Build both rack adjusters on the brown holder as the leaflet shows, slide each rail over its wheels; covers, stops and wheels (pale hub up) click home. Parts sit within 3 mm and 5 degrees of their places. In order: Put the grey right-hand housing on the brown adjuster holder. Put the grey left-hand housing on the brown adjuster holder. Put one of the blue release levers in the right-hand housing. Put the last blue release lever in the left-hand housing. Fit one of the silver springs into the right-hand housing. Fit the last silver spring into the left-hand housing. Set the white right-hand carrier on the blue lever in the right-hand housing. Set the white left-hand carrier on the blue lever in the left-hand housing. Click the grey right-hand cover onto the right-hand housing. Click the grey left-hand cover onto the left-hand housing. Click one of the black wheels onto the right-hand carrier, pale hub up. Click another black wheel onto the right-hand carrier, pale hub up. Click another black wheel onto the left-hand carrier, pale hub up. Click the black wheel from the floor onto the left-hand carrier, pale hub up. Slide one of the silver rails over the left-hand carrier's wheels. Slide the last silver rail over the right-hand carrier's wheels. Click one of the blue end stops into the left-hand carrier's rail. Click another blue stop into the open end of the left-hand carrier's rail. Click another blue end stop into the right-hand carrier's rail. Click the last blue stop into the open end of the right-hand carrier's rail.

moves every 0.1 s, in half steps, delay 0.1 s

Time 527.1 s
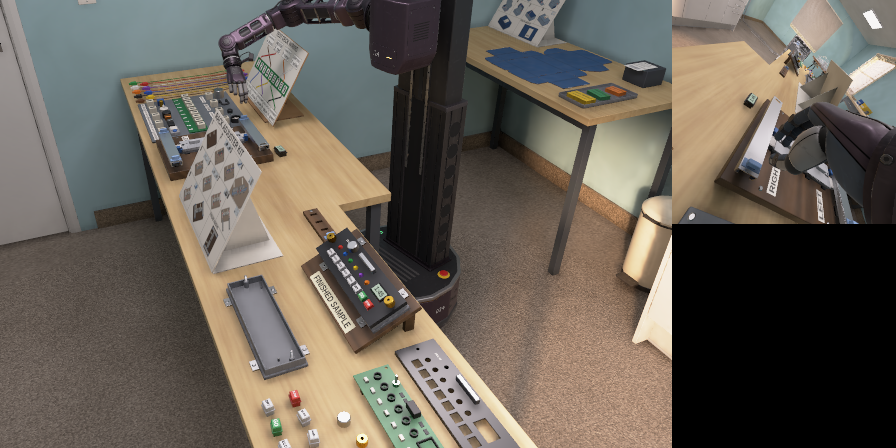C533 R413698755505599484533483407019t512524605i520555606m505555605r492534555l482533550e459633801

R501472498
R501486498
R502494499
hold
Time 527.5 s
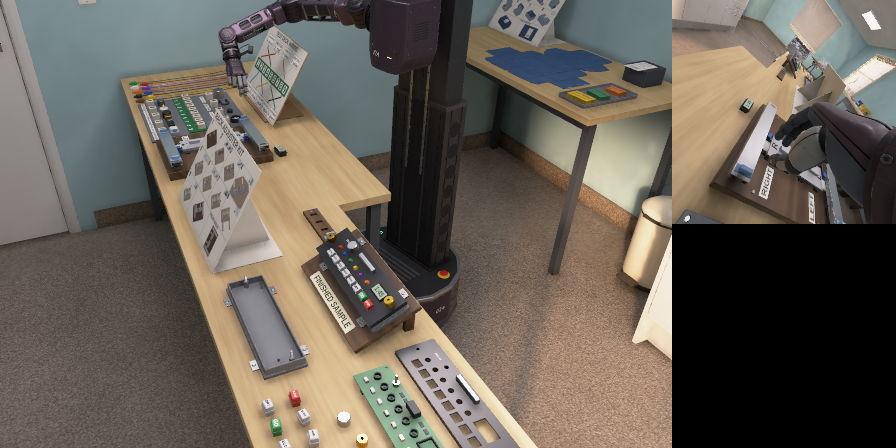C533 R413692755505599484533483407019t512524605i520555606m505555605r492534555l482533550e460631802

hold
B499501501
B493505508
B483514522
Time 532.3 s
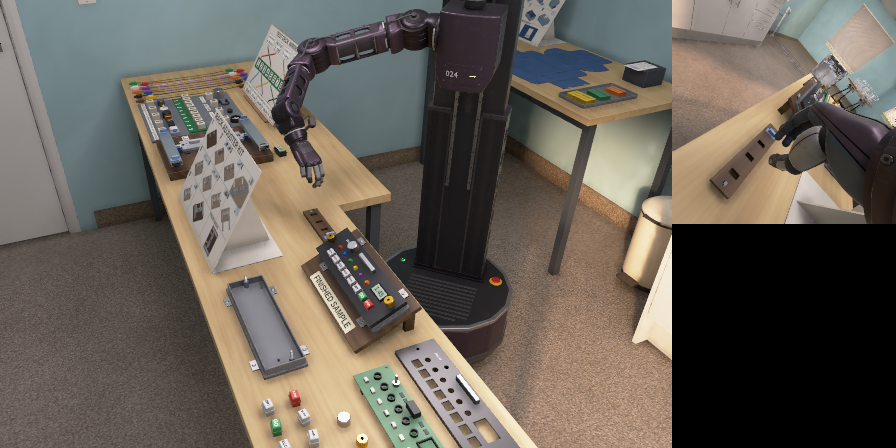C533 R485702603504600496555494417019t512524605i520555606m505555605r492534555l482533550e483639682

R548520410505518505500
R540520427504516505500
R532520443503512503500
R519526470
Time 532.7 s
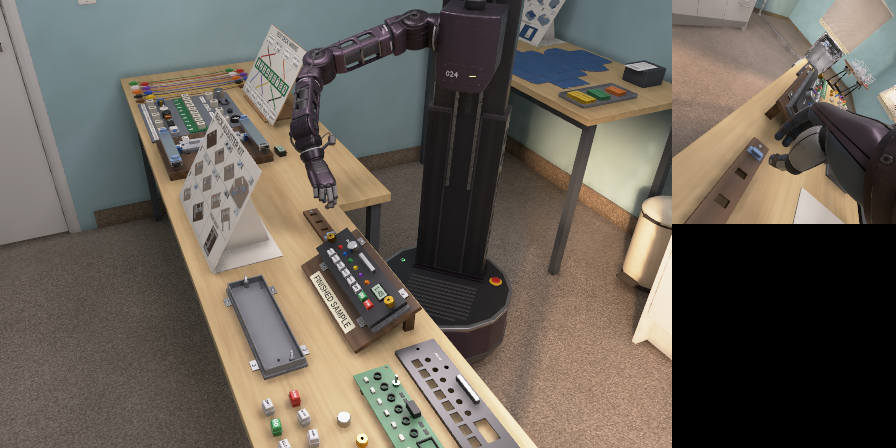C533 R493706586501600499545499410019t512524605i520555606m505555605r492534555l482533550e488641667

R506528492501502502500
R501520502
hold
hold
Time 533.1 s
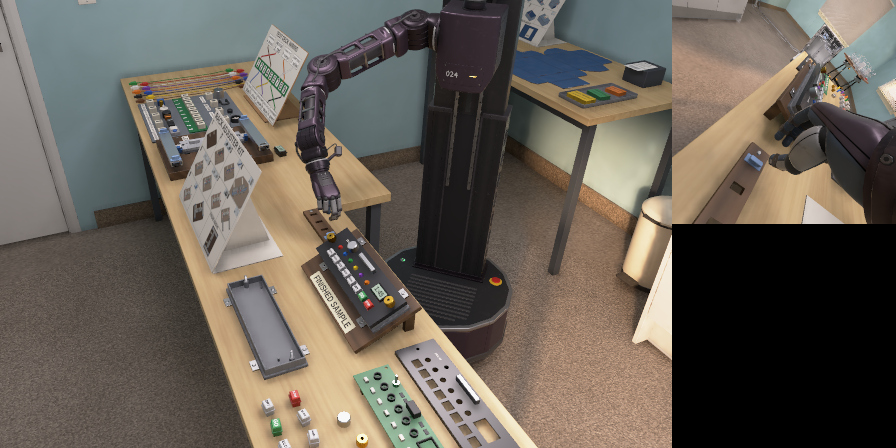C533 R495711583500600500543500410019t512524605i520555606m505555605r492534555l482533550e490644665

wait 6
R503498503
hold
hold
hold
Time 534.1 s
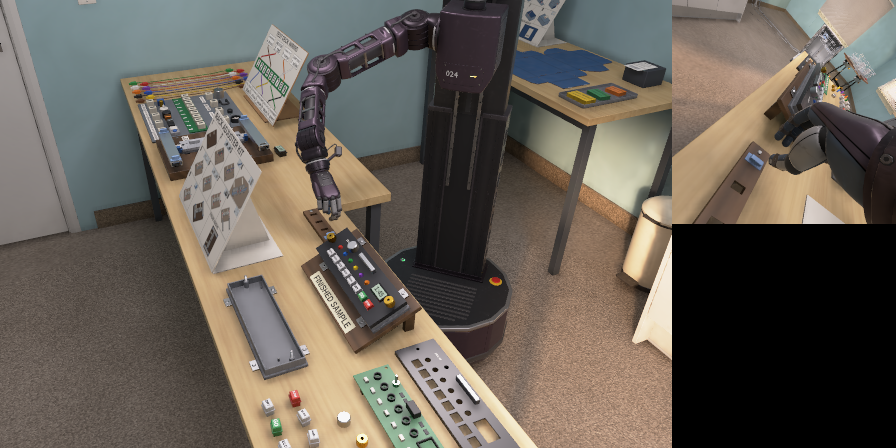C533 R495711584500600500543500410019t512524605i520555606m505555605r492534555l482533550e490644665

R503514503500504500500
R502532506500506500500
R500548506
R499554504498502501500
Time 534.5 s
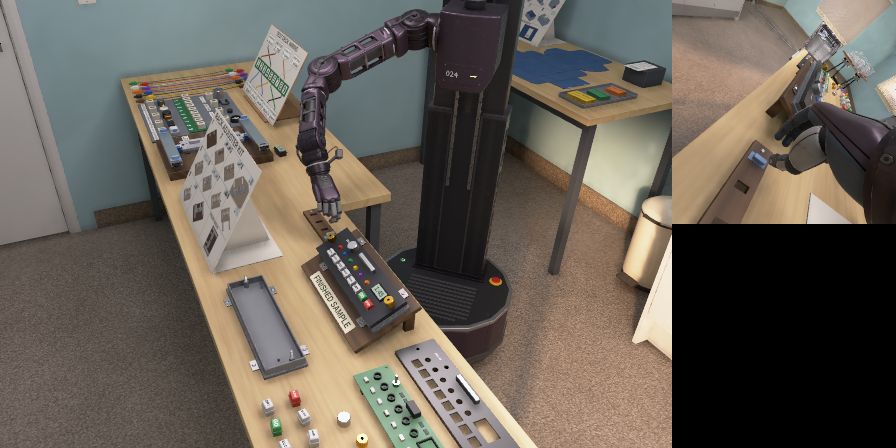C533 R494715584500600500541500409019t512524605i520555606m505555605r492534555l482533550e491647665

R501550502
R502540501501502502500
R502524499e510510491
R502514501e505504495
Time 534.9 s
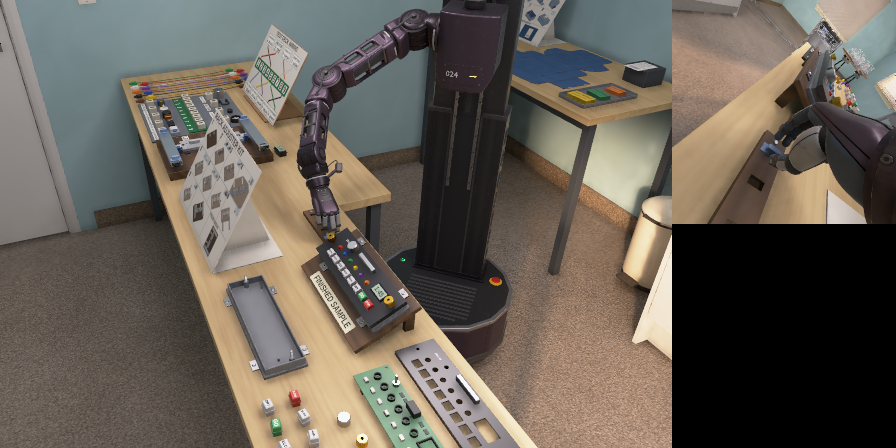C533 R494725584500600500540500408019t512524605i520555606m505555605r492534555l482533550e494652664

Re501502498
R502500501
hold
hold
Rt500507500i500493500m500495500
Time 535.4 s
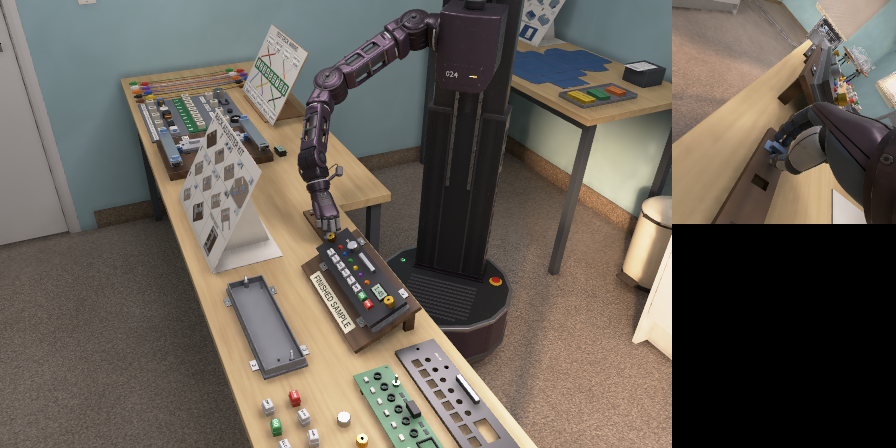C533 R494727584500600500540500408019t512524605i520555606m505555605r492534555l482533550e494652663

hold
Rt500507499i500492499m500494499
Rt500507499i500492499m500494499
Rt500503500m500495500
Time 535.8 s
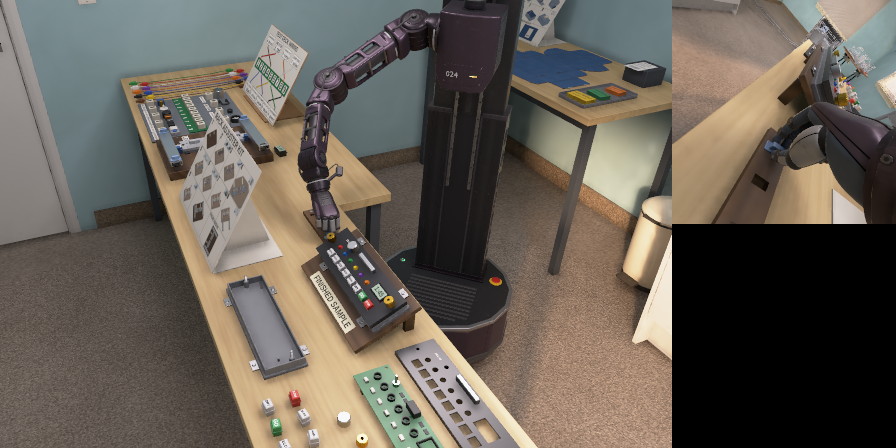C533 R494727584500600500540500408005t512530605i521547606m505549605r492534555l482533550e494652663

Rt501505498i499497499m500499499
Rt502514494i498494497m500496497r500500498l501500498
Rt503523490i497491495m500492495
Rt503522490i497489495m499491495r500500497l501500498
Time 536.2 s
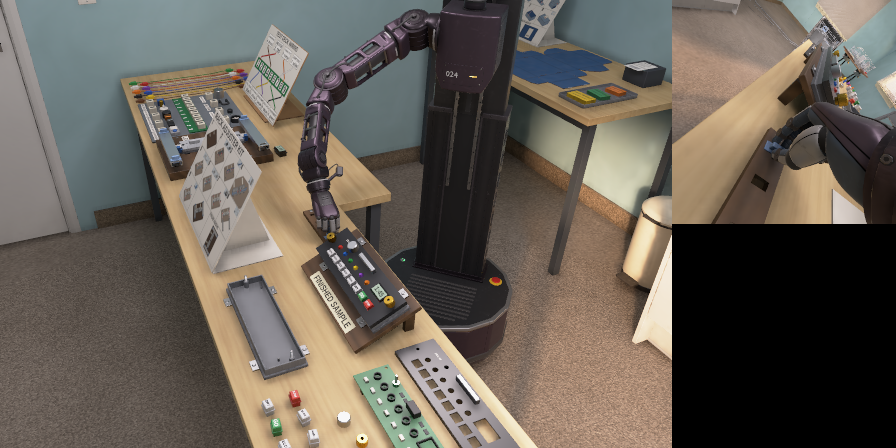C533 R494727584500600500540500408004t513532604i521547606m505548605r492534554l482533549e494652663

Ri497488495m499490495l500500498
Rr500500498l500500498
Rt503520491r500500498l500500498
Rr500500498l500500498
